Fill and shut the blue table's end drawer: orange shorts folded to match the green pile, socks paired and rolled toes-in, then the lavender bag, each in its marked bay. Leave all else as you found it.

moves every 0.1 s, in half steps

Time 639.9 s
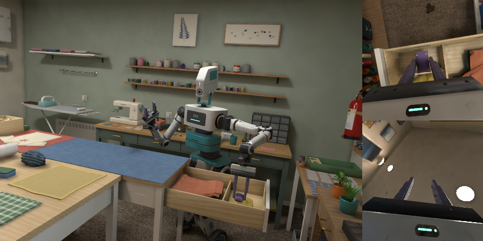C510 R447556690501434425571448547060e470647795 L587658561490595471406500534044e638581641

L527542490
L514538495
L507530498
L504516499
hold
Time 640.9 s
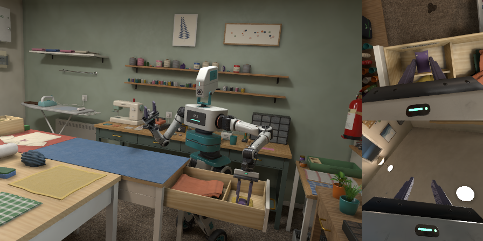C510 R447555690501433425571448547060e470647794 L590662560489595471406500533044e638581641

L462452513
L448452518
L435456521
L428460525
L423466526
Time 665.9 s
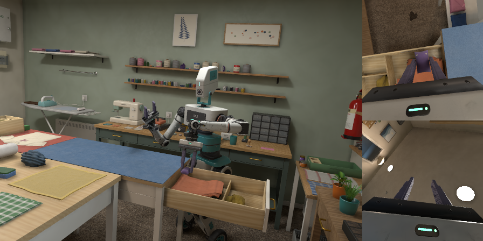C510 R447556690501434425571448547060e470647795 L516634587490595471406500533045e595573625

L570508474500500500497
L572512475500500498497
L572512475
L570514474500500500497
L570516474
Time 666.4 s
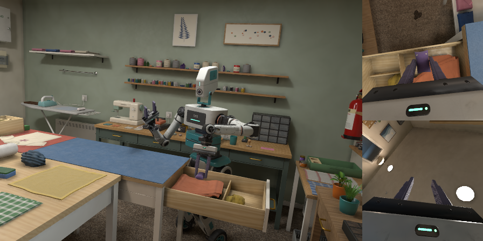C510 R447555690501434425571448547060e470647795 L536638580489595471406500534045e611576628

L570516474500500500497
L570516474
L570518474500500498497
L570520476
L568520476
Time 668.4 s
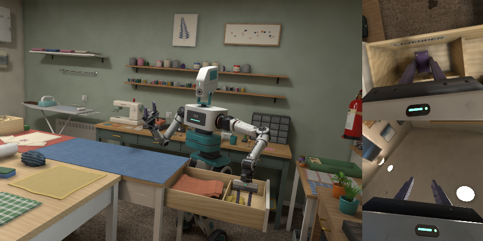C510 R447556690501434425571448547060e470647795 L591679560490595471406500533044e633583638

L500516500
hold
hold
hold
L500498500500502502525
hold
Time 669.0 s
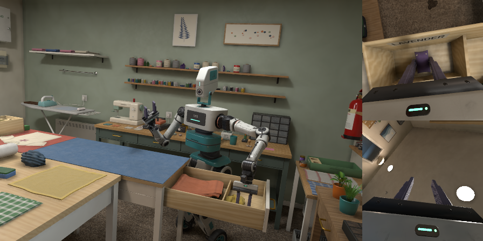C510 R447556690501434425571448547060e470647795 L591680560489595471406500534044e633584638

L500500500500500500500
hold
hold
hold
hold
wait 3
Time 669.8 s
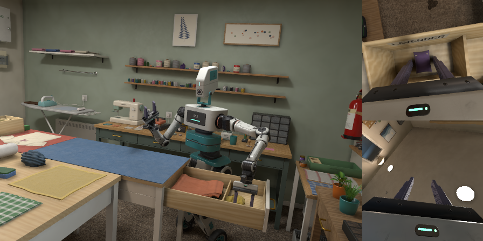C510 R447555690501433425571448547060e470647795 L591680560489595471406500534069e633584638

L501488502
L501474504
L504460509
L503450511
L509436513
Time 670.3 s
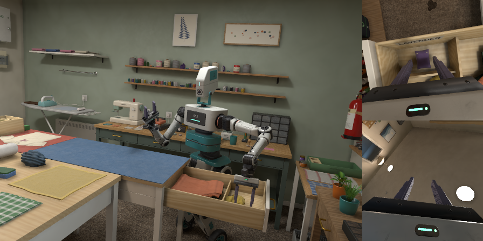C510 R447555690501433425571448547060e470647795 L592670562489595471406500534069e637582641

L515426516500500498460
L520420518500500498460
L524422518500500500460
L528436519
L534448521
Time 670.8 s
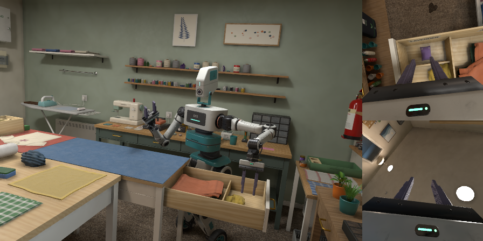C510 R447555690501433425571448547060e470647795 L599650567490595470406500534038e646579649

L546460524500500500460
L556466524498500501471e537502542
L568472523e535506548
L577476523
L581480521498500500500
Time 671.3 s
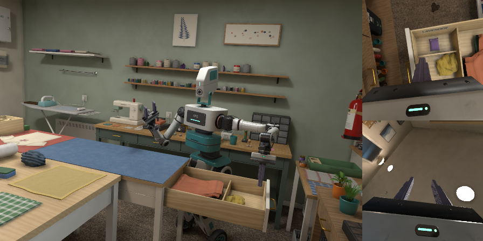C510 R447556690501433425571448547060e470647795 L617641573489594469406500534000e656579661

L580486516498500501500
L578494511
L575504506
L572516502
L568526499
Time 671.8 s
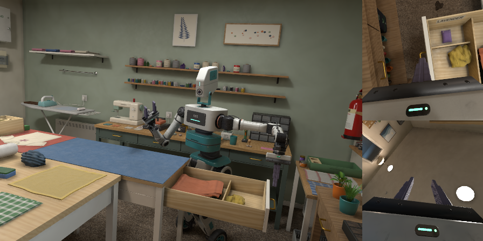C510 R447555690501433425571448547060e470647795 L638642575488594468406500534000e661579670

L561532497e504512507
L551532494498500500500e501514504
Re504498499 L538528495e500510500
L528520497
L515512498
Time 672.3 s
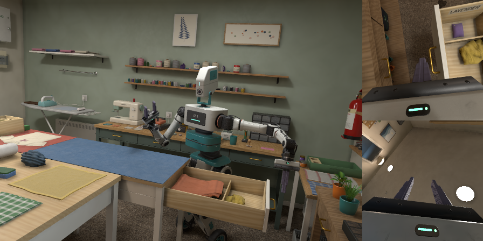C510 R447555690501434425571448547060e470646795 L650649574488594468406500534000e661582671

L504504499
hold
hold
L500508500
L500516500
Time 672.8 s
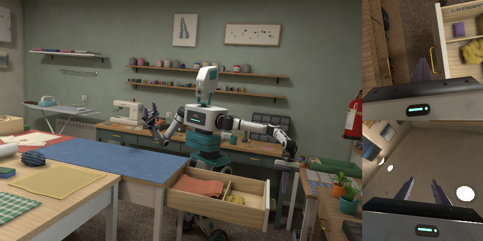C510 R447556690501434425571448547060e470647795 L650651574489594468406500534000e661582671

L500526500
L500532500
L500540500
L500546500
L500546500
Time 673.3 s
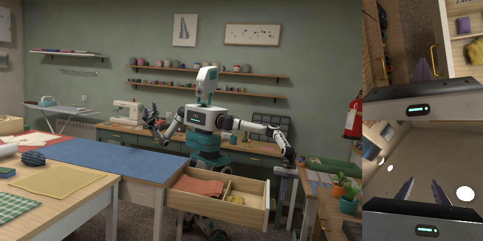C510 R447555690501434425571448547060e470647795 L650662574488594468406500534000e660583670

L500546500
L497548503
L493548504
L488538505
L486526507
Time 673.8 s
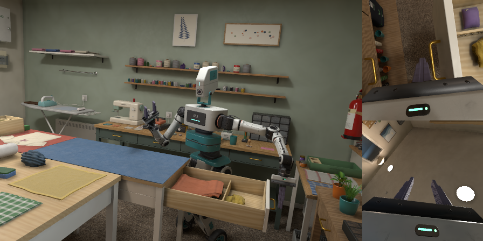C510 R447555690501434425571448547060e470647795 L648673575489594468406500534000e659585668

L484514506
L484508506
L491504504502500500500
hold
hold
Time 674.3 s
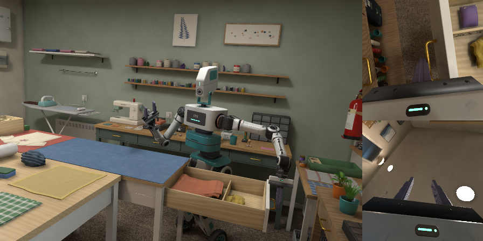C510 R447555690501434425571448547060e470647795 L645675576488594468406500534000e659585668

L491500504
L482498506
L475498508502500500500
L459498514e501502502
L448498520503502503500
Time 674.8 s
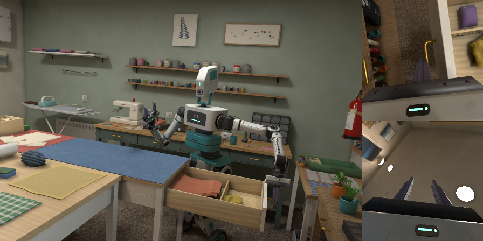C510 R447555690501434425571448547060e470647795 L640675578489594469406500534000e660585668

L441498522503500505500
L439498522505500505500
L439498522
L439498522503502505500
L436498523505502505500
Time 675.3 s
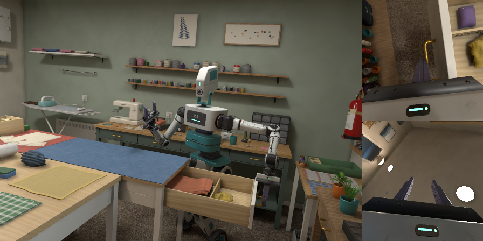C510 R447555690501434425571448547060e470647795 L628675582486595471406497534000e660583668

L438496524
L438496524503502505500
L436496523505502505500e497504495
L436496523505502505500
L436496523505502505500
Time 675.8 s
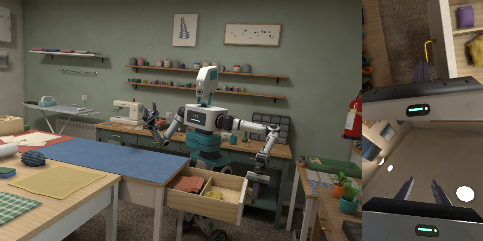C510 R447555690501434425571448547060e470647795 L612676588483595474406493534000e659583666

L439496522505502505500
L436496523505502505500
L436496523505502505500
L436496523505502505500
L436496523505502505500
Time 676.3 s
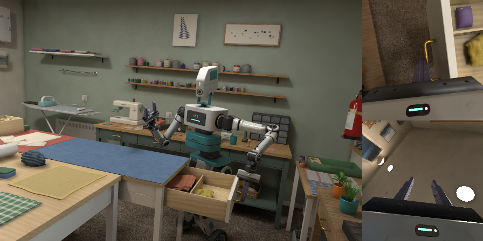C510 R447555690501434425571448547060e470647795 L600676592481595477407490534000e656582662

L434496523505502505500
L436496523505502505500e488508483
L437494521505504505500
L437494521505504505500
L434494523502502507500
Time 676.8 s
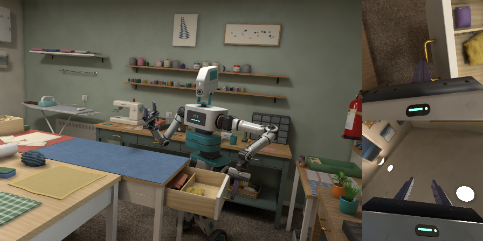C510 R447555690501434425571448547060e470647795 L584676598478596481407485534000e653583657

L434494523502502507500
L437494521505504505500
L437494521505504505500
L435494521504502507500
L435494521504502507500
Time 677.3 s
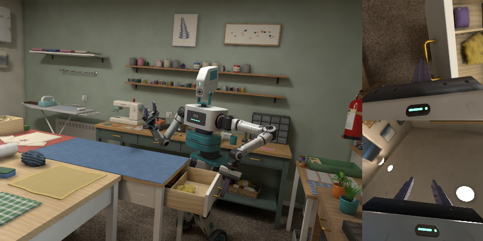C510 R447555690501434425571448547060e470647795 L570676603475595485408481534000e647582650

L435494521502504507500
L435494521502504507500
L435494521504504507500
L435494521
L435494521502502507500
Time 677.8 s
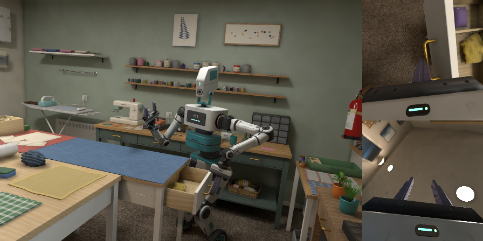C510 R447555690501434425571448547060e470647795 L556676608471595488409477534000e640582643

L435494521504502507500
L437494521504504507500
L435494521504504507500
L435494521
L435494521502502507500
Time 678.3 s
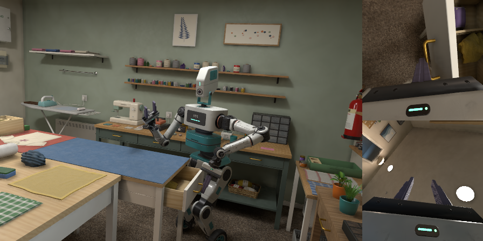C510 R447555690501434425571448547060e470647795 L542676613468594491410473534000e631582636

L437494519504502507500
L437494519e457496475
L435494519502504507500e454492476
L435494519502504507500
L444494517503502505500
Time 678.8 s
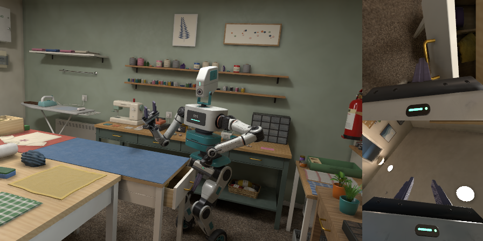C510 R447555690501434425571448547060e470647795 L528676618465594495411469534000e620581631

L451494514503502505500
L460494511
L467494508
hold
L485494502
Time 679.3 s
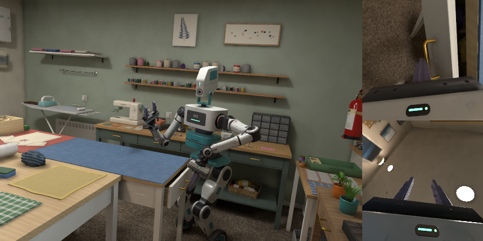C510 R447555690501434425571448547060e470647795 L522676620465594496411468533000e614582628

hold
L487494501499502504500
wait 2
L485494502
L481494503
L478494505
L478494505
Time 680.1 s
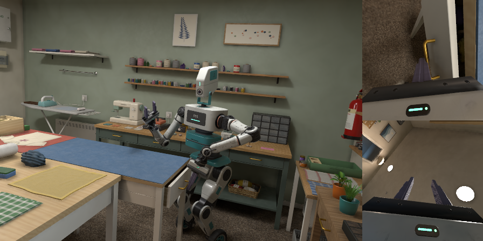C510 R447555690501434425571448547060e470647795 L521676621465593496411468534000e613582628

L478494505
L478494505
L481494503
L481494503
L478494505
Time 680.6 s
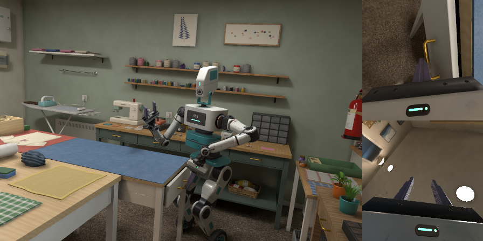C510 R447555690501434425571448547060e470647795 L518676622464593496411468534000e611582627

L478494505
L481494503
L481494503
L478494505
L478494505
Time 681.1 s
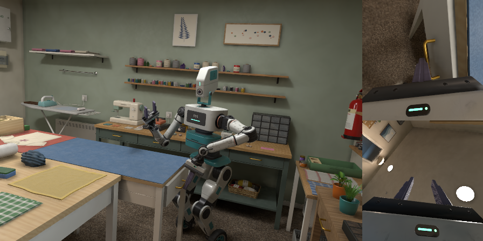C510 R447555690501434425571448547060e470647795 L516676623464593496411468534000e609582627

L478494505
L480494505
L480494505
L478494505
L478494505
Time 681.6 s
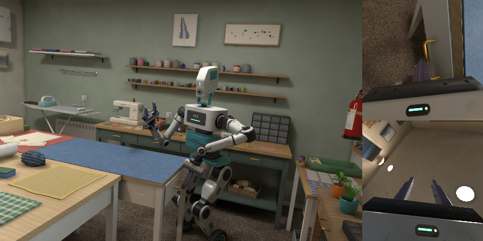C510 R447555690501434425571448547060e470647795 L513676624464593496411468534000e606582626

L480494505
L481494503
L478494505
L478494505
L478494505
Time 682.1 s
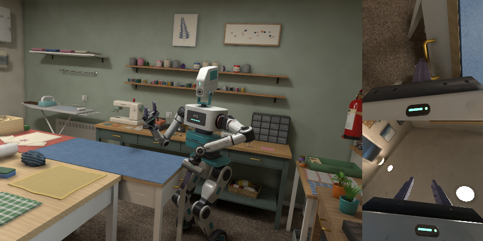C510 R447555690501434425571448547060e470647795 L512676624465594495411468533000e604582626

L474494506
L498500500500500500500
hold
hold
hold
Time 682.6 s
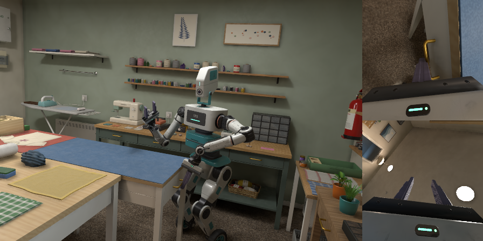C510 R447555690501434425571448547060e470647795 L512676624465594495411469533000e604582626

R500500498 L498500501
hold
L500500500
R500500502 L509498496
L523494491500502502500
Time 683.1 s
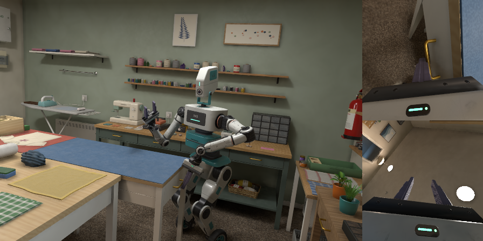C510 R447556690501433425571448547060e470647795 L514675623465594495411468534000e605582626

L538490487
R500500500 L549486486501502502540
L560480484500502502540
L570472485499500498540
L573462489498500493540
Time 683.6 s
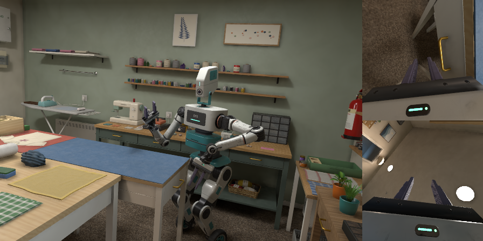C510 R447556690501433425571448547060e470647795 L530670619465593495412468535044e622581631

L573456496498500493540
L573452498498500493540
L572450500498500493538
L574452502498498493500
L574452502498498491500
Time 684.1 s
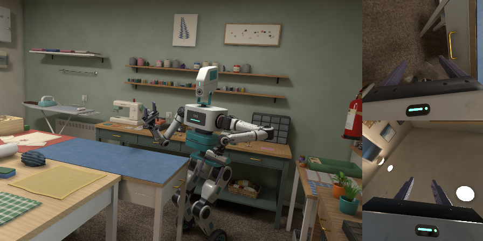C510 R447556690501433425571448547060e470647795 L551656619470595492410475535110e641581644

L574456502500500492500
L574458500500500494500e546520553
L576460501498500493500
L576462501498500491500
L576462503498498491500
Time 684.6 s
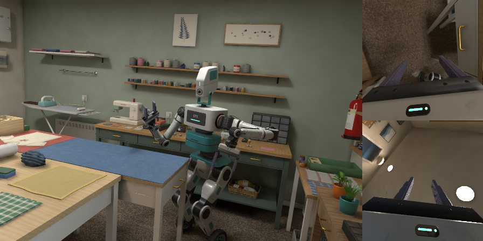C510 R447556690501433425571448547060e470647795 L572644619476597490408481535110e654586658

L576462503498498493500
L569468503500500494500
L557474502500500494500
L543480501
L533486500
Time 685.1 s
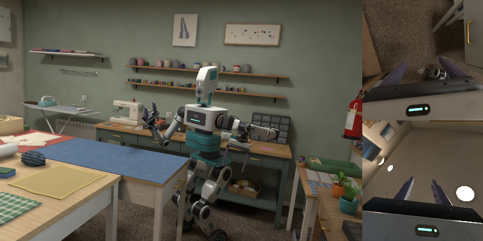C510 R447556690501433425571448547060e470647795 L588636620480597489407485535110e660588670

L518492501500500498500e504508509
hold
hold
hold
hold
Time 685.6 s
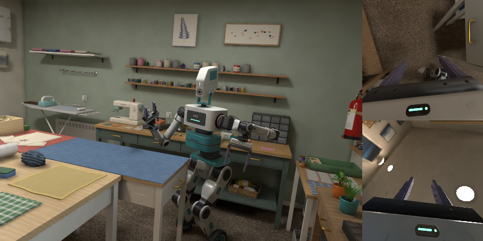C510 R447556690501434425571448547060e470647795 L589636620481598489407486535110e660589671

hold
hold
hold
hold
hold
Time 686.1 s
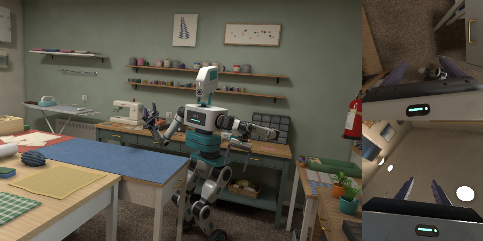C510 R447556690501434425571448547060e470647795 L589636620481598489407486535110e660589671

done
